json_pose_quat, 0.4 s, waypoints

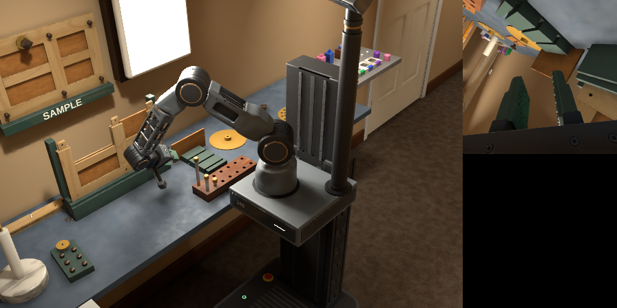R 200 -388 940, -83 -18 -53, 52 -59 -61, 30. Base. Camera 1062 884 1964, -56 -61 -56, -71 70 -5
{"arm": {"position": [0.200, -0.388, 0.940], "rotation": [0.142, -0.762, -0.430, 0.463], "gripper": 0.030}, "base": [0.000, 0.000, 0.000]}

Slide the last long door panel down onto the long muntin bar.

{"arm": {"position": [0.132, -0.409, 0.944], "rotation": [0.097, -0.889, -0.301, 0.332]}}
